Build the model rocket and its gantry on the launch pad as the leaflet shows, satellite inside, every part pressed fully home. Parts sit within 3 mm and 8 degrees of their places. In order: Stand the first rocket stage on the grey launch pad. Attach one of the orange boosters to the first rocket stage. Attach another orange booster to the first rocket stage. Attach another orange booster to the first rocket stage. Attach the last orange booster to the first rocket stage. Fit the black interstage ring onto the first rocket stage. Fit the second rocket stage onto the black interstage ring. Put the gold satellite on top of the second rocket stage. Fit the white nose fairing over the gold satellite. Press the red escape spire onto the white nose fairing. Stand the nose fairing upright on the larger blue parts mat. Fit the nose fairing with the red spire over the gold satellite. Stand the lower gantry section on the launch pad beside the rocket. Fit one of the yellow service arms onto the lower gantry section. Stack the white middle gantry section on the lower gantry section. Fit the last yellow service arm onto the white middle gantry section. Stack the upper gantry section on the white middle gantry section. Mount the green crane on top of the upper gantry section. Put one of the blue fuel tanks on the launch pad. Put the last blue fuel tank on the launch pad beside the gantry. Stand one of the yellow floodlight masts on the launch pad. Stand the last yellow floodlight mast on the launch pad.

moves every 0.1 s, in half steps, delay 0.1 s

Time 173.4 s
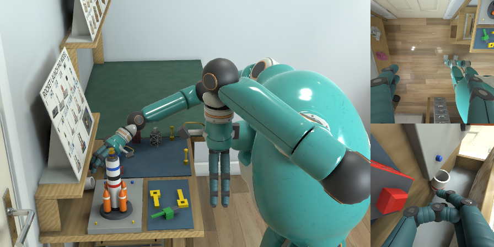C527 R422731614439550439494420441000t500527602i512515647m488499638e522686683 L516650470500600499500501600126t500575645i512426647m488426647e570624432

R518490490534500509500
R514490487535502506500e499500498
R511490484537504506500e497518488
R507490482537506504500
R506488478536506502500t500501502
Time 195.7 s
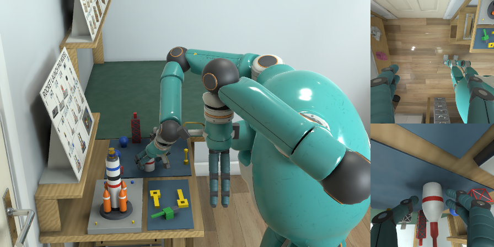C527 R469733630468581550415499447053t500464645i512534646m488535647e497648665 L516650470500600499500501600126t500575645i512426647m488426647e570624432

R498494505470498480500
R498494505470498480500
R498494505470500480500
R496496506470500480500
R496496506468500481500
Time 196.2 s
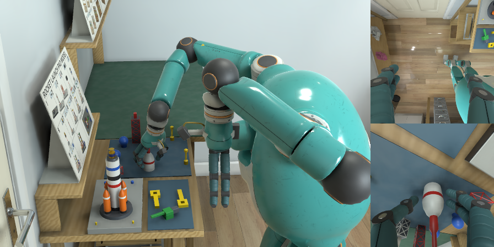C527 R469732631485596525415501447053t500464645i512534646m488535647e506644678 L516650470500600499500501600126t500575645i512426647m488426647e570624432

R498498505471500482500e527492527
R498498505476500484500
R497498503483500490500
R500502500489500496500
R500500500
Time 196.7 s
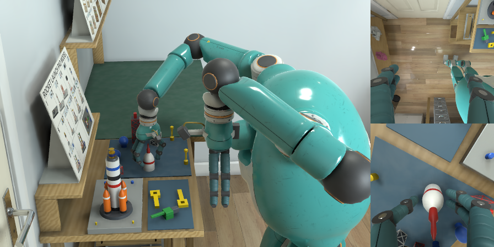C527 R469731631500600501415500447053t500464645i512534646m488535647e512643684 L516650470500600499500501600126t500575645i512426647m488426647e570624432

hold
hold
R500504500501500497500t500504500i500496500m500496500
R499506498t500512500i500488500m500488500
hold
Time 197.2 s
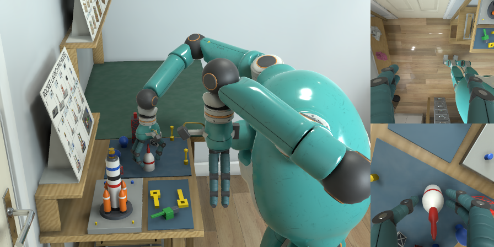C527 R469731631501600500415501447050t500466645i512533646m488533647e512643685 L516650470500600499500501600126t500575645i512426647m488426647e570624432

R500502500502500499500t500508499i500493499m500493499
Rt500499500i500498500m500499500
Rt500509497i500494498m500493498
Rt500519494i500486496m500485496
Rt500528489i500479493m500478493
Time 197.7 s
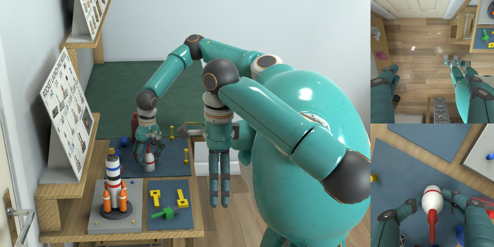C527 R469732631501600501415502447034t500474645i512525646m488525646e511644684 L516650470500600499500501600126t500575645i512426647m488426647e570624432

Rt500527489i500479493
Rt500525489
Rt500523491i500481494m500481494
Rt500522492i500483495m500482495
R500494500t500521493m500483495
R498472496t500520493i500484495
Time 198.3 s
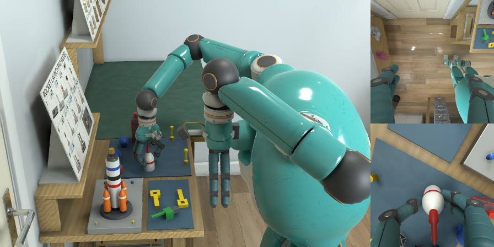C527 R469732631501600501415502447031t500476645i512524646m488524646e511644684 L516650470500600499500501600126t500575645i512426647m488426647e570624432

R496446491
R491420474t500519493m500484495
R485402454i500485495
R478400433t500518494i500485496e469456459
R473408418500498500500
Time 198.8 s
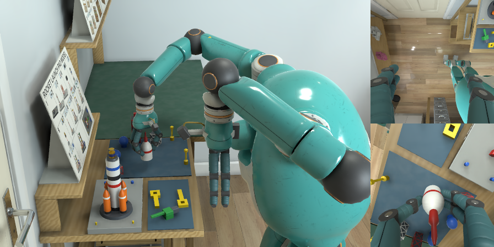C527 R467715626501600501415501447032t500475645i512524646m488525646e511637682 L516650470500600499500501600126t500575645i512426647m488426647e570624432

R470412411
R469414409
R469418409498500501500t500517494i500486496m500485496
R471420408e467464418
R471418408m500486496
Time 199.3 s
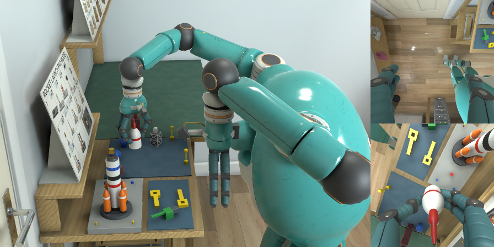C527 R459692602501600501416501446032t500475645i512524646m488525646e500628665 L516650470500600499500501600126t500575645i512426647m488426647e570624432

R469416409
R469420409
R468420407499498503500
R470442406
R471466408
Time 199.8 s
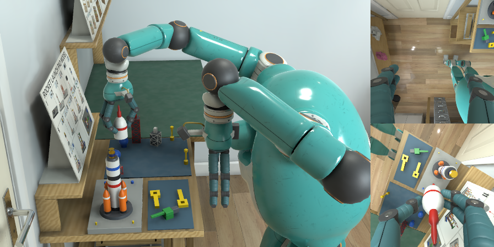C527 R451670577500600500416501446032t500475645i512524646m488525647e493619638 L515650470500600499500501600126t500575645i512426647m488426647e570624432

R478508440e495504428
R489536474e496512476
R497532497
R500510500
hold
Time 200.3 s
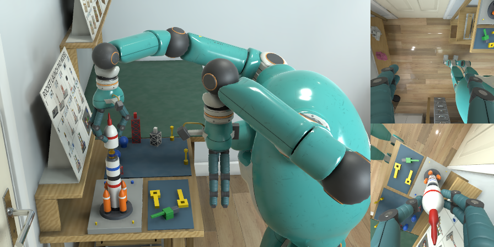C527 R447670563500600500416500445032t500475645i512524646m488525647e492620623 L515650470500600499500501600126t500575645i512426647m488426647e570624432

hold
R498506501
R499510503
R499512503
R500510500
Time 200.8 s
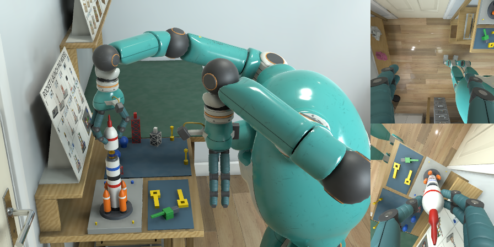C527 R447672564500600500416500445032t500475645i512524646m488525647e492621623 L515650470500600499500501600126t500575645i512426647m488426647e570624432

R500512500
R500514500
hold
hold
hold
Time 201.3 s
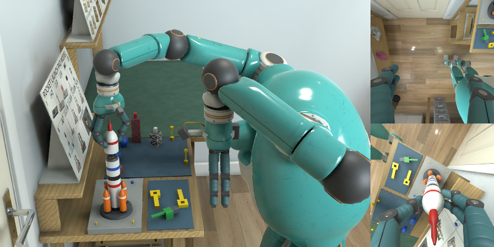C527 R447675564500600500416500445032t500475645i512524646m488525647e491623624 L515650470500600499500501600126t500575645i512426647m488426647e570624432

R500514500
R500528500
R500534500
R500526500
R500522500
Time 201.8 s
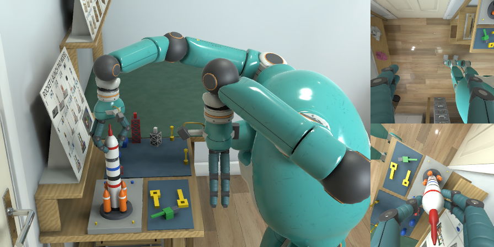C527 R447680564500600500416500445032t500475645i512524646m488525647e491625625 L515650470500600499500501600126t500575645i512426647m488426647e570624432

R500518500
R500522500
R500528500
hold
R500522500t500519494i500485496m500485496
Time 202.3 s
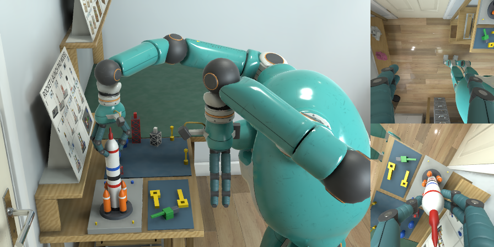C527 R447683564499600499416499445031t500475645i512524646m488524646e490627625 L516650470500600499500501600126t500575645i512426647m488426647e570624432

R501504502t500521492i500484495m500483495
R501490502t500522492i500483495
R500488500
hold
Ri500484495
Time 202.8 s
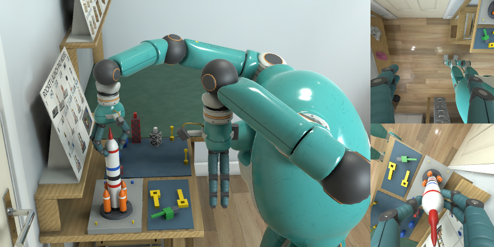C527 R447682564500600500416500445032t500475645i512524646m488524646e490627625 L515650470501600499500501600126t500575645i512426647m488426647e570624432

hold
Rt500516495i500488497m500487497
R500496500t500505499i500496499m500496499e503490497
R501500502t500499500i500501500m500501500
Rt500498500i500502500m500502500
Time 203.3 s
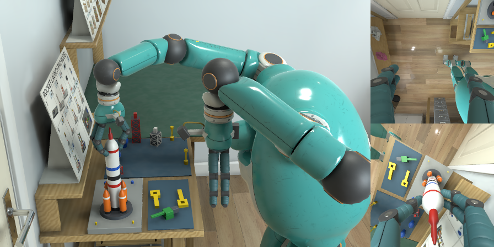C527 R447682564499600500416500445033t500474645i512524646m488525647e491626625 L515650470500600499500501600126t500575645i512426647m488426647e570624432

R501502502502500499500t500497500i500503500m500503500
Rt500496500i500504500m500504500
R500504500t500495500i500506500m500506500
Rt500495500
hold
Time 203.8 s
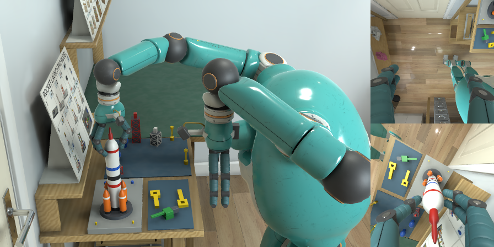C527 R447682564500600501416500445042t500470646i512529647m488530647e491625624 L516650470500600499500501600126t500575645i512426647m488426647e570624432

hold
hold
R500472500t500498500i500502500m500502500
R500440500
R500406500500494500500i500502500
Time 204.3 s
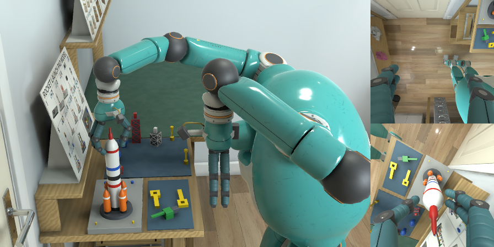C527 R447678564500600501416500445050t500466645i512533647m488533647e491625624 L515650470500600499500501600126t500575645i512426647m488426647e570624432

R501390508500488500500
R504400544500480500500
R505434583500472500500e513466566
R506484611499468498500e511486600
R509526621499470498500
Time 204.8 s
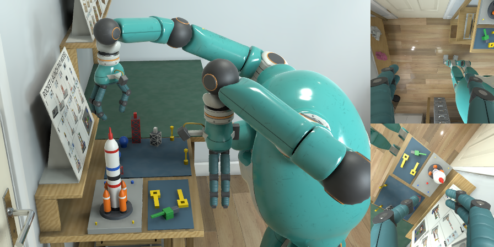C527 R447656576499600500427500431052t500465645i512534647m488534647e494614629 L516650470500600499500501600126t500575645i512426647m488426647e570624432

R507548621502470499500
R507548621502470499500
R509548621500470500500
R509550622500470500500e538526597
R509550621501468497500e541524585
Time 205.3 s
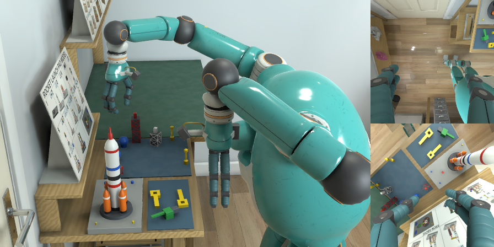C527 R449668609500600500449500414052t500465645i512534647m488534647e500621660 L515650470500600499500501600126t500575645i512426647m488426647e570624432

R509550621501468497500e545524579
R507550621502470499500e550526574
R509548621500470500500e551524567
R509548621500470500500e552522560
R509552621502468499500e548522551
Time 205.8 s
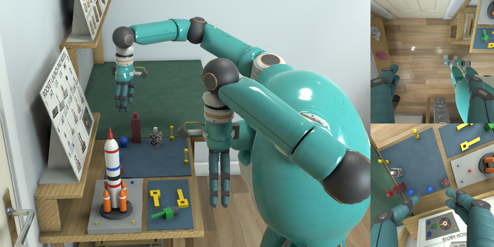C527 R451681641500600500476500403052t500465645i512534647m488534647e512627681 L516650470500600499500501600126t500575645i512426647m488426647e570624432

R507548621503468501500e548518545
R509550621502470499500
R508552619500476500500
R508552610500482500500
R505548583503490501500
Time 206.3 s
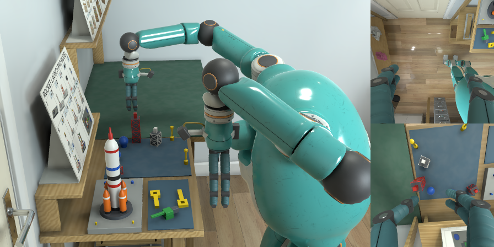C527 R453695674501600500502500400052t500465645i512534647m488534647e524633693 L516650470500600499500501600126t500575645i512426647m488426647e570624432

R503542551503496501500
R501526523
R501508508500500500500
R500500500
hold
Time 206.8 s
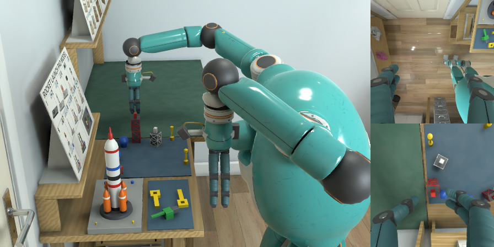C527 R454702684501600500505500400052t500465645i512534647m488534647e527636695 L516650470500600499500501600126t500575645i512426647m488426647e570624432

hold
hold
R497520497500496500500t500508500i500492500m500491500
R496542495498492501500t500512500i500488500m500488500
R497558497t500512500i500488500m500488500e490516498
R498560501t500504499i500497499m500497499
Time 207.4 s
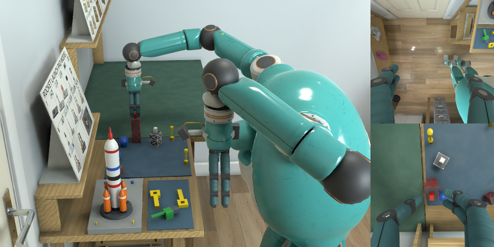C527 R453708683500600500509500400036t500473646i512526647m488526647e526638695 L516650470500600499500501600126t500575645i512426647m488426647e570624432

R500546500t500515495i500489497m500488497
R500530500t500503500i500498500m500498500
R500514500t500514496i500489497m500489497
Rt500525489i500480493m500480493
Rt500532484i500475490m500475490
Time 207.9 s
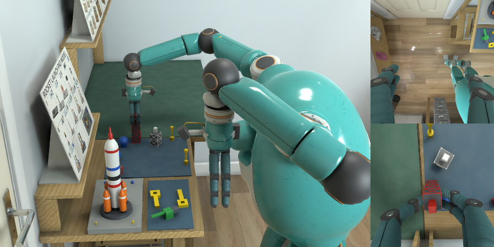C527 R453717683500600500509500400027t500478645i512522646m488522646e525641695 L516650470500600499500501600126t500575645i512426647m488426647e570624432

Rt500529486i500477492m500477491
Rt500527487i500478492
Rt500526488i500479492m500478492
R500500500i500479493
R501476497t500525489m500479493
R500448491
R496420465
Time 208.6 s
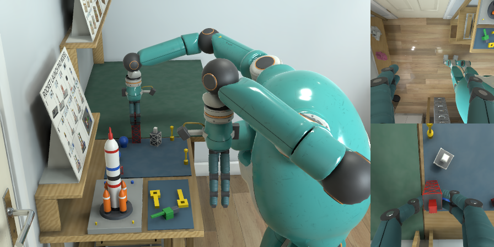C527 R453715683500600500509499400026t500479644i512522646m488522646e525641695 L515650470500600499500501600126t500575645i512426647m488426647e570624432

R495414433t500524490i500480493
R491438399m500480493e475474478
R489470378500502500500t500523490i500481493e460486469
R487492370e451496462
R488498372t500522491m500481493e447502458
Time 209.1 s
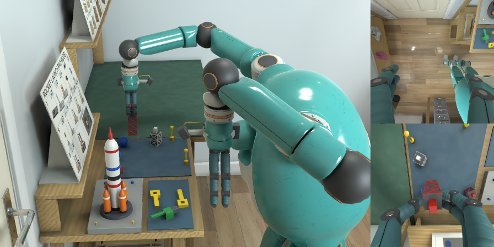C527 R451698662500600500508500400026t500479644i512522646m488521646e521634691 L516650470500600499500501600126t500575645i512426647m488426647e570624432

R487500370497502499500e444504450
R487498368498502501500i500482493e443504444
R489500370e442504436
R490500371498502501500e444504431
R487498370e446502421
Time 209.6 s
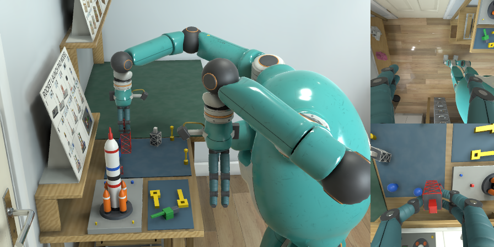C527 R449698627500600500507500400026t500478644i512522646m488521646e506635676 L516650470500600499500501600126t500575645i512426647m488426647e570624432

R487500370e449504413
R489510374e454510409
R491526384e460516413
R494538420
R495544459
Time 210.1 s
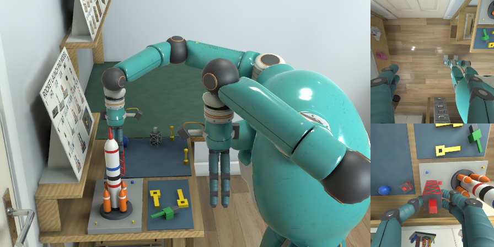C527 R446701593500600499506499400026t500478644i512522646m488521646e493637653 L516650470500600499500501600126t500575645i512426647m488426647e570624432

R498528486
R501510497
hold
hold
R498506501498502501500
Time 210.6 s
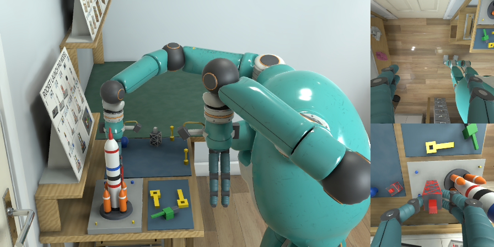C527 R446707588499600499506499400026t500478644i512522646m488521646e491641648 L516650470500600499500501600126t500575645i512426647m488426647e570624432

R498512501
R498512501498500501500
R498510501
R500512500
R500514500
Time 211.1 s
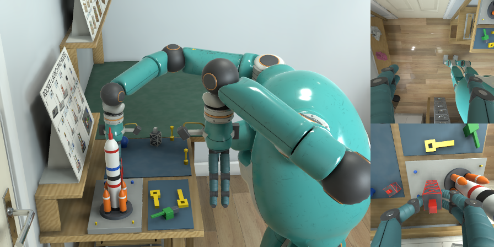C527 R445709588499600498505498400026t500478644i512522646m488521646e491642649 L516650470500600499500501600126t500575645i512426647m488426647e570624432

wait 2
R500500500
hold
R500502500
R500512500
R500522500
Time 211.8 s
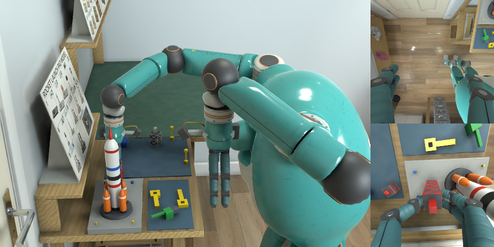C527 R445711588499600498505498400026t500478644i512522646m488521646e491643649 L516650470500600499500501600126t500575645i512426647m488426647e570624432

R500524500
R502526499
R503526501
R502522499t500525489i500481494m500480493
R500506500t500526488i500480493m500479492
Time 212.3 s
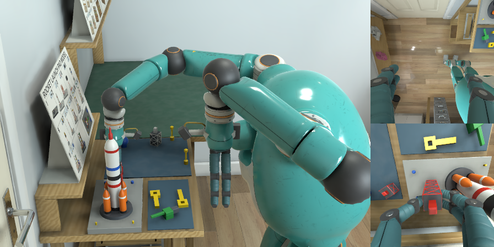C527 R445713588498600497505498400025t500478644i512521645m488521646e491645649 L516650470500600499500501600126t500575645i512426647m488426647e570624432

R502490499t500527488i500479493
R502488499m500478492
hold
hold
Rt500526488i500480492m500479492
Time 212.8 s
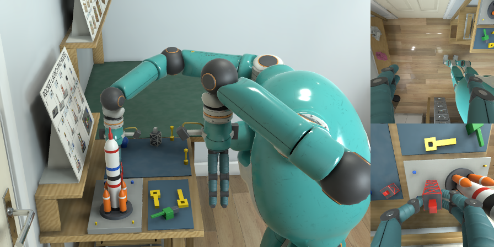C527 R445712588499600498505498400026t500479644i512521646m488521646e490644649 L515650470500600499501501600126t500575645i512426647m488426647e570624432

Rt500519493i500485495m500484495
R500496500t500507498i500495499m500495499
R500500500t500499500i500501500m500501500
Rt500498500i500502500m500502500
Rt500497500i500503500m500503500
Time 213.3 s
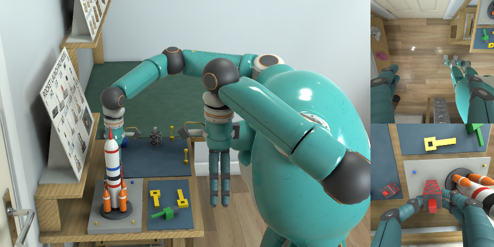C527 R445712588499600498505498400029t500477645i512523647m488523647e491644649 L516650470500600499500501600126t500575645i512426647m488426647e570624432

Rt500497500i500504500m500504500
Rt500494500i500505500m500505500
hold
Rt500497500i500503500m500503500
R502496499i500501500m500501500
R504472498
